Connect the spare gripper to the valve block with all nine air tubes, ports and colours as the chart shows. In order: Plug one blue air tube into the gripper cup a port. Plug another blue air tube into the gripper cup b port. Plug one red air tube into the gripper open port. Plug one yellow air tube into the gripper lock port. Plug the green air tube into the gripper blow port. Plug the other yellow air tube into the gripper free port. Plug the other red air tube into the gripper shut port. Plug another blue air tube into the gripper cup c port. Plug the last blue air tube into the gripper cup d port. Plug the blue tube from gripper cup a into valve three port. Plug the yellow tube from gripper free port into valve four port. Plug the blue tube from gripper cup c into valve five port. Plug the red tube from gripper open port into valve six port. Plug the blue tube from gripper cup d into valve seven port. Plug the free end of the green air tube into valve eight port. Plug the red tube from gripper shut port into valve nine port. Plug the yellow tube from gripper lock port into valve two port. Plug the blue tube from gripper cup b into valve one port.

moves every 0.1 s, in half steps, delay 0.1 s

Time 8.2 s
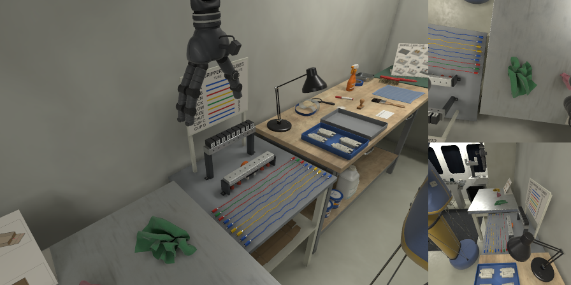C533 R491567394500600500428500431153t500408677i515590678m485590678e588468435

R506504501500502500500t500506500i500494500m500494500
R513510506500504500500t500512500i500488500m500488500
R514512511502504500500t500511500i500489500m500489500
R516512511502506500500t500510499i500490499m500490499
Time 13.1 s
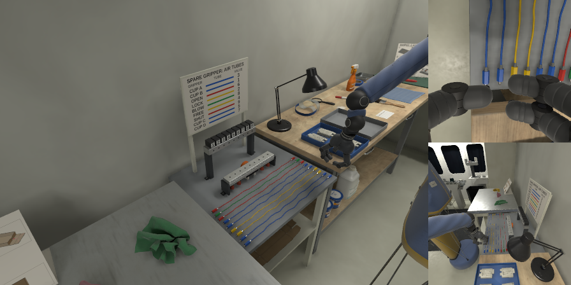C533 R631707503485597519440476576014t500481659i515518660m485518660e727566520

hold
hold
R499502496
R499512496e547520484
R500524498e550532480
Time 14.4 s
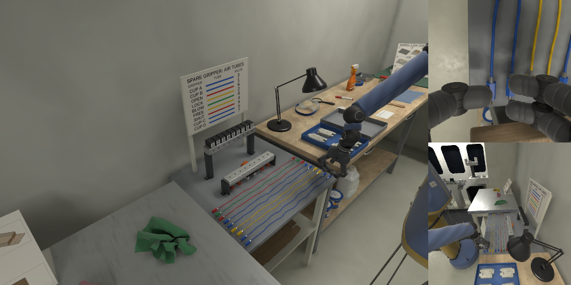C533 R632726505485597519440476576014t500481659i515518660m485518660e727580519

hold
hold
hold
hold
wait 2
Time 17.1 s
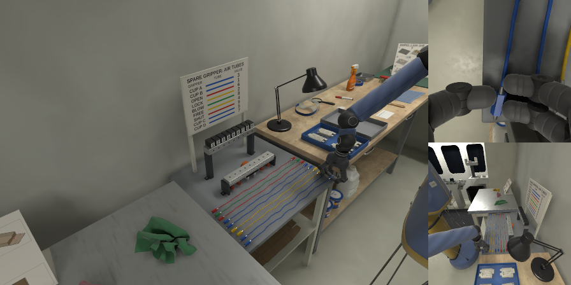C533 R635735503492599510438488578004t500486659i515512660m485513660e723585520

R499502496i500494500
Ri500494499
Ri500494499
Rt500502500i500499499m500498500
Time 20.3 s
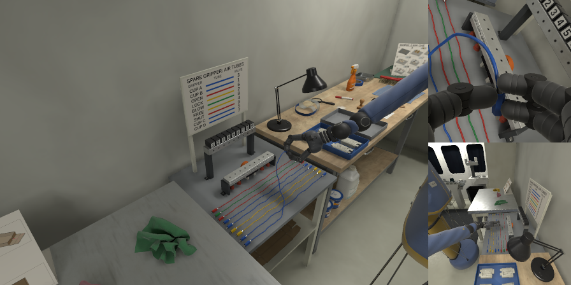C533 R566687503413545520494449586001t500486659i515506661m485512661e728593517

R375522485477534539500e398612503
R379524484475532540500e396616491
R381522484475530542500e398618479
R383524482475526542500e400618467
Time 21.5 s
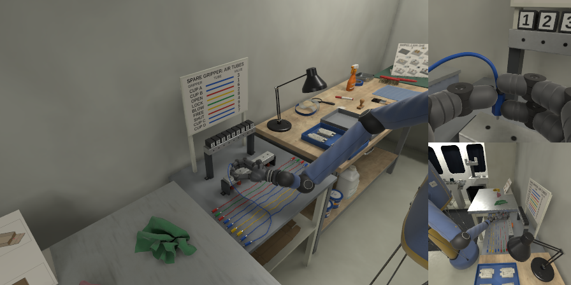C533 R502701494410503544544500590001t500486659i515506661m485512661e663650498

R482514487
hold
hold
hold
hold
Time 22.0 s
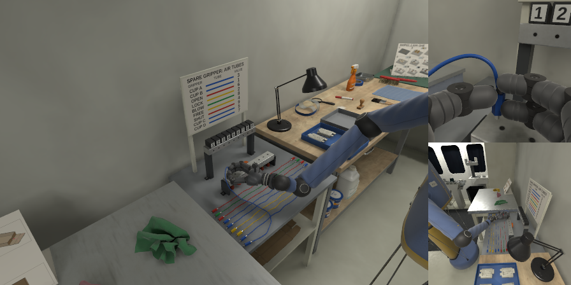C533 R499703493410503544544500590001t500486659i515506661m485512661e661651497

hold
R500502498
hold
hold
R500500498
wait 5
R502504498
R506506501
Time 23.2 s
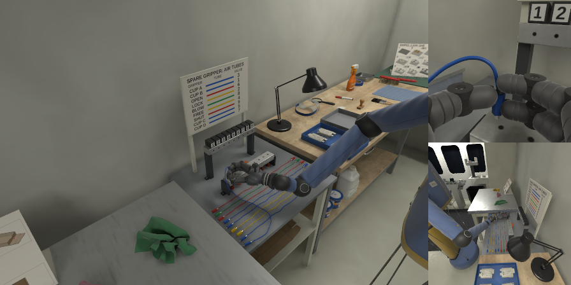C533 R500703493410503544544500590001t500486659i515506661m485512661e661651497

R506508501502500498500
R502508500
R500508498
R500508498
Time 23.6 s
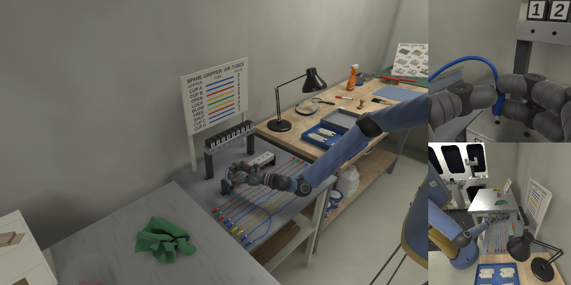C533 R501705494410503544544499590001t500486659i515506661m485512661e662652496

R500508498
R500508498
R498510498
R501514496
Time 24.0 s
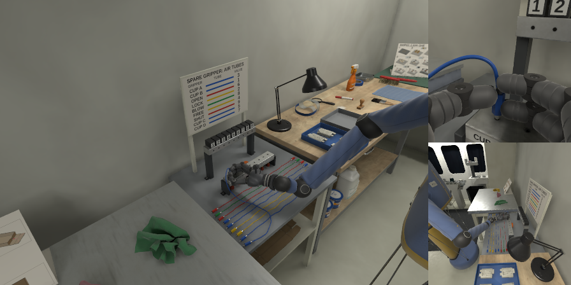C533 R501706494410503544544499590001t500486659i515506661m485512661e662653496

R501514496
R501518496e512498504
R501520496
R501520496
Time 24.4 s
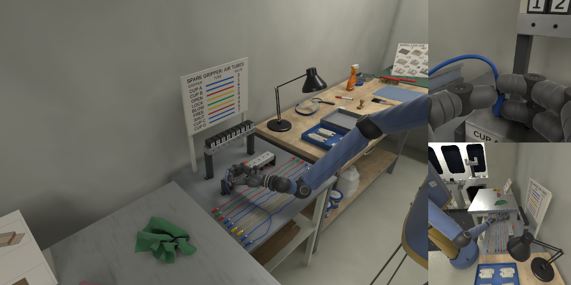C533 R500708494410503544544499590001t500486659i515506661m485512661e661653495

R501514496
hold
hold
R501508494t500513492i500490493m500489493
R499502494t500506496i500498496m500496496
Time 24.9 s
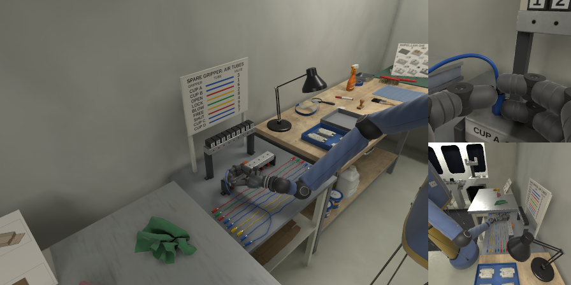C533 R500708494410503544544499590001t500486659i515506661m485512661e661653495

R499500494t500498499i500508498m500503498
R501500492t500495500i500511499m500505499
R514498486t500494501i500510500m500505500
R534496481t500496501m500504500e540492513
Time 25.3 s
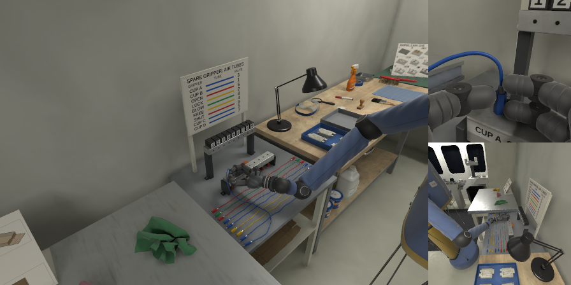C533 R501708493410503544544499590012t500482659i515516660m485517660e662654495

R554490483501500494500i500502500m500502500e562476527
R571484490502496486500m500499500e582456540
R587478500504492476500i500499500m500499500e607424561
R597472512505488468500e622398571
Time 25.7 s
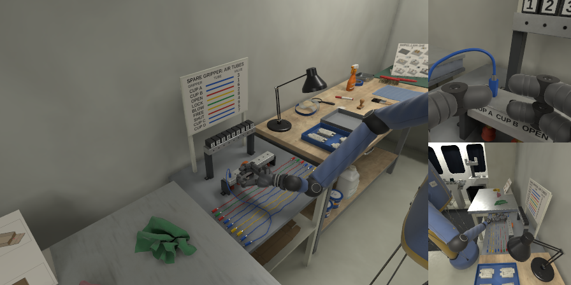C533 R517705491410512542542493591015t500481659i515518660m485518660e676645502

R601470517504484464500e630378571
R603468517504482462500e633366563
R605466518504480462500e635360551
R607468516504478462500e638358537
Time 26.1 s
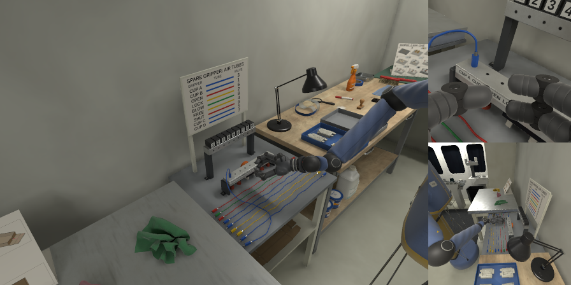C533 R539699495412534533527480594015t500481659i515517660m485518660e699621515

R608468518502474462500e636356523
R612470519502472462500e636358509
R614476521502472462500e631374494
R616488520505472460500e616392483
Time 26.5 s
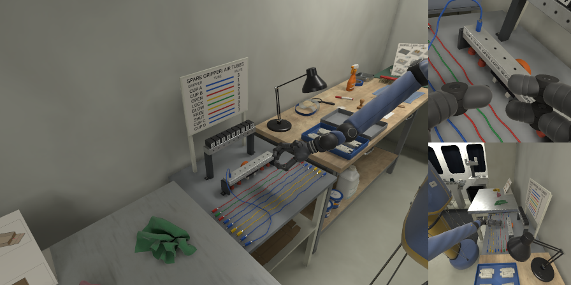C533 R564693499419556519503472596015t500481659i515517660m485518660e723594518

R614502519507474457500
R612516519510476453500
R610532519512480451500
R607542516516482452500e537462488
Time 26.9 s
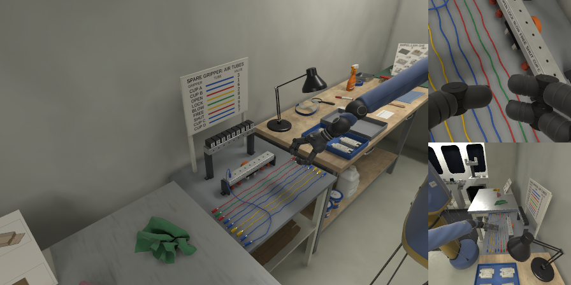C533 R589697503437577512477467592015t500481659i515517660m485518660e736581515

R603548515517482450500
R601550517515482450500
R601554517515482450500
R601554515514482452500e489490504
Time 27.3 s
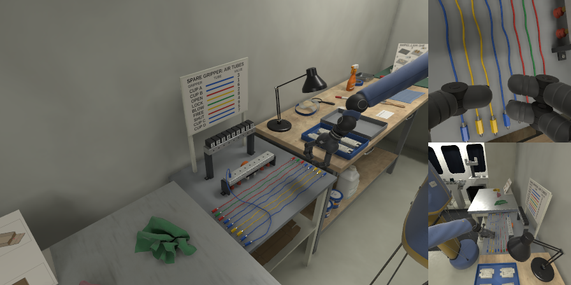C533 R613708507464592516454468583015t500481659i515517660m485518660e735577516

R585558512509484457500e479500507
R559568510508488467500e481516507
R534568504504494478500e487524504
R514556500e494520499
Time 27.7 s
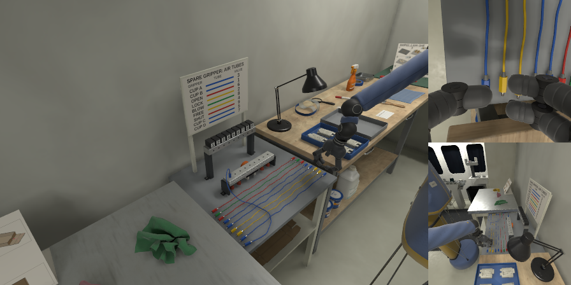C533 R627722510484597519440475576015t500481659i515517660m485518660e728580519

R502536498
R499516496
hold
hold
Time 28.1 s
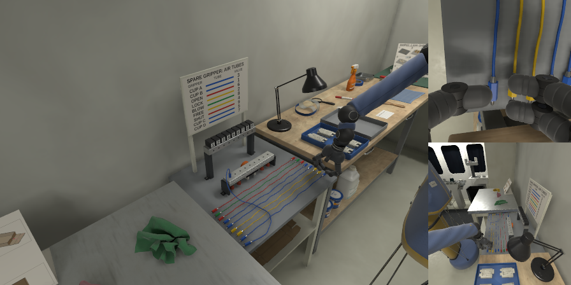C533 R628727510485597519440476576015t500481659i515517660m485518660e725582520

hold
hold
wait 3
R498518498
R498534500
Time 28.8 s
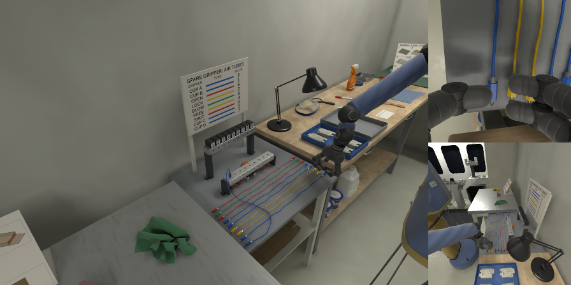C533 R627727510485597519440476576015t500481659i515517660m485518660e724582520

R500536500
R501526496500498500500
R501518494
R503514492496500497500
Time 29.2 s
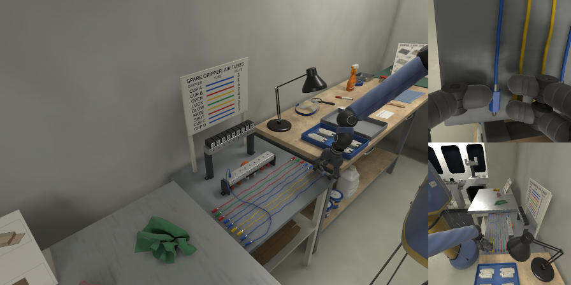C533 R627734510485597519439476576015t500481659i515517660m485518660e723585520

R506508491493500493500
R506504489489500490500e502490502
R504502487489500492500t500499500
R504500488491502492500
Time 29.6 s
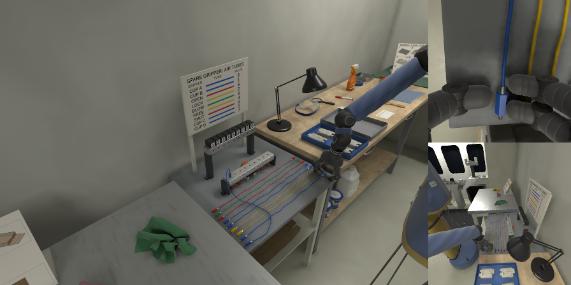C533 R629735509490599513438484577014t500482658i515517660m485518660e719584521

hold
R501500496498500498500
hold
hold
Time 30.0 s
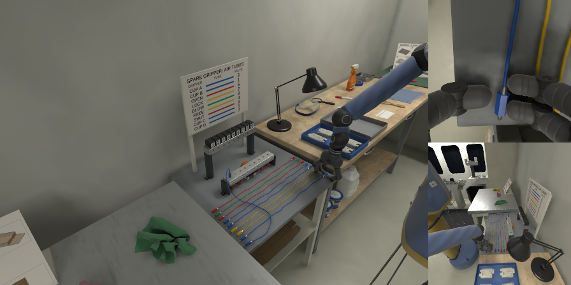C533 R630735508493599510438488577015t500481658i515517660m485518660e718584522

Rt500504500i500496500m500496500
Rt500505500i500495500m500495500
Ri500495500m500495500
Rt500504500i500495500m500495500
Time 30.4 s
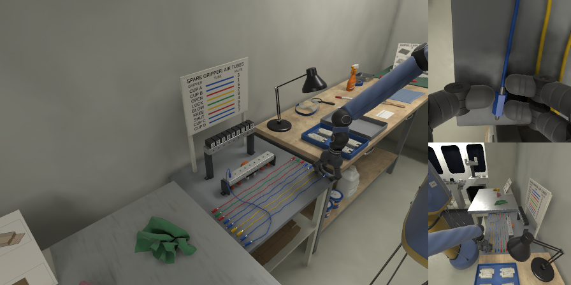C533 R630735508493599510438488577006t500485658i515513660m485514660e718584522

Rt500503500i500495500m500495500
Rt500498500i500495500m500501500
Ri500494500
Ri500494499m500501499
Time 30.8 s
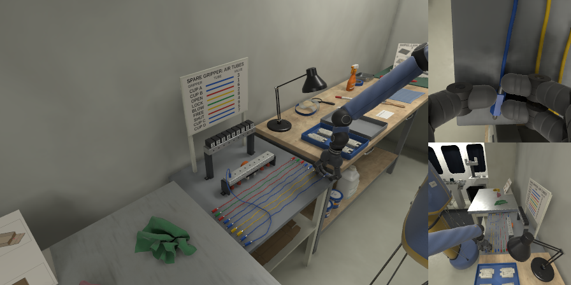C533 R630735508493599510438488577005t500484659i515509661m485513660e718584522

Ri500494500
Rt500502499i500499499m500498499
Rt500505498i500498498m500497499
hold
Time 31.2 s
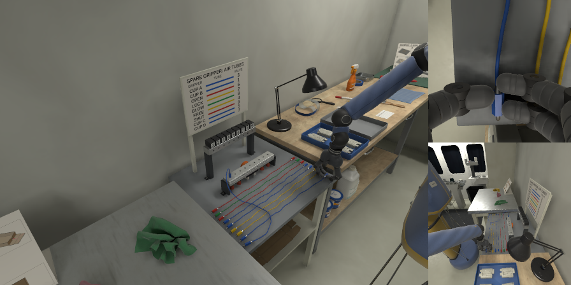C533 R630735508493599510438488577004t500484658i515506661m485513660e718584522

R499500496m500497499
R499490496
R497478495
R495464495t500504498i500497498m500496498
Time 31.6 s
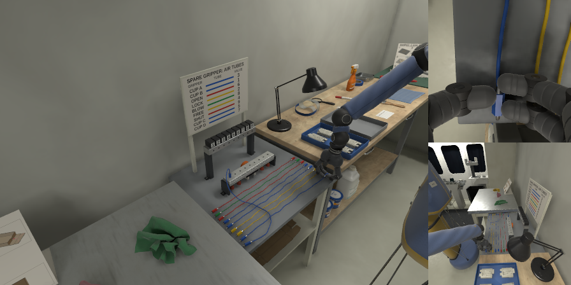C533 R630733508493599510438488577003t500485658i515507660m485513660e719583522

R493454493
R493450493t500505498i500496498
R493456493m500495498
R495474493t500506497i500495497
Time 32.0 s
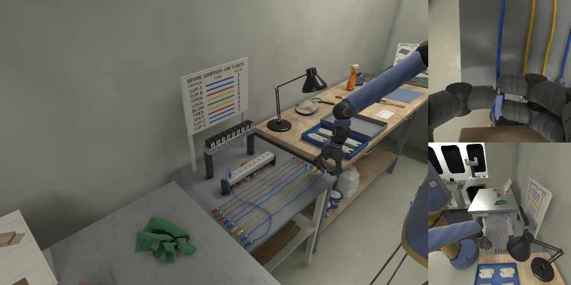C533 R629723507492599510438487577002t500485658i515507661m485513660e721580521

R497490495
Rt500506497i500494496m500494497e526496492
hold
hold
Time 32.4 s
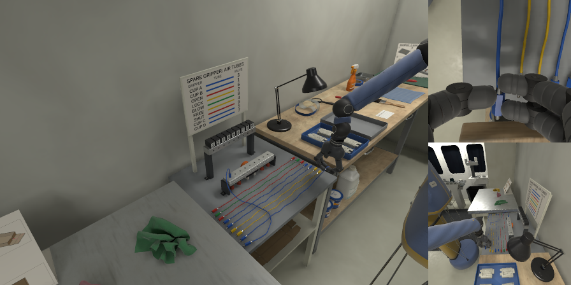C533 R628721507493599510438488577002t500485658i515507661m485512660e721579522

R488472500500500512500t500508496i500493496m500493497
R475440502499500528500t500509495i500492495m500492496
R467418503501498541500e645470443
R453410502502498549500t500510495i500491495
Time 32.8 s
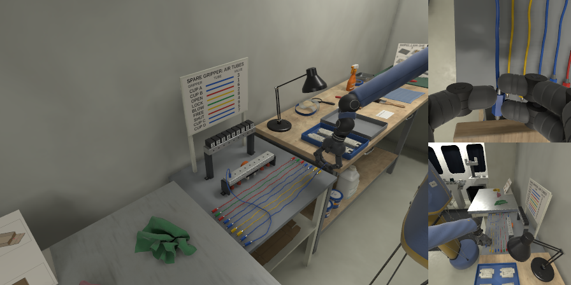C533 R624711508475596510441477577002t500486658i515507661m485512660e736575516

R431414503501498553500m500491495
R412426504501498555500t500510494
R400442505503498555500t500511494i500490494m500490495
R392454504503500557500
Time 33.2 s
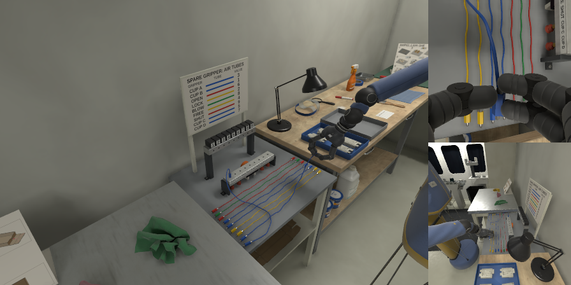C533 R605694509441580510453455576001t500486658i515507661m485512661e750575509

R388468502499506555500
R385478499496514550500t500512493i500489493m500489494e474538510
R381488496492522547500e448552520
R379498494488528547500t500513492i500488492m500488493e432572521
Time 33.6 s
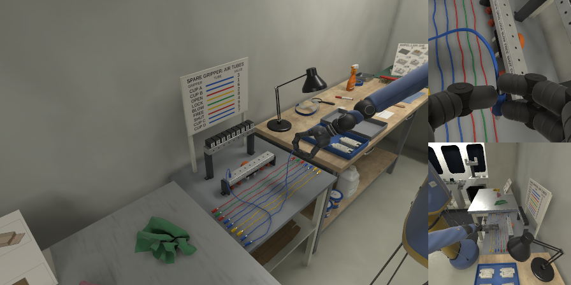C533 R580687509418556515478446581001t500486658i515507661m485513661e740583513

R382508488483532544500e420586519
R386514489479534541500e413598512
R389520487477534543500e408608503
R391522486475532542500e406614492
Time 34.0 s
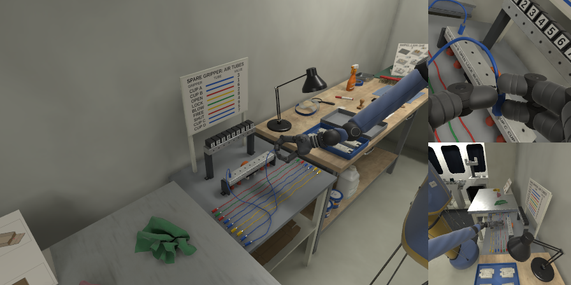C533 R554689508410534528513459590001t500486659i515507661m485513661e717603518

R391522484475528542500e406618480
R391522484474526544500e406620470
R393524484475522542500e405614462
R399528483477518539500e410606455
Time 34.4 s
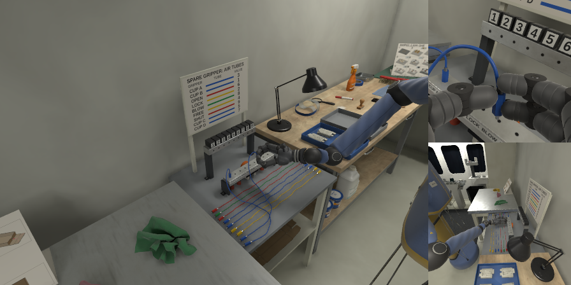C533 R531692506409514539537486592001t500486659i515507661m485513661e693628512

R410530479485514530500e422588455
R423532475490508521500e434568460
R436532473e450548469
R446532473499504504500e462534475
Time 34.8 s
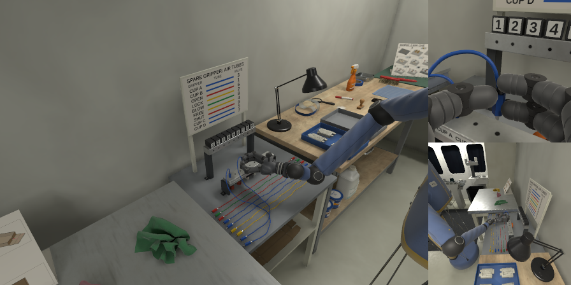C533 R514698502410503544544500590001t500486659i515507661m485513661e675644504

R459528477
R470520483
R485510491500500500500
hold
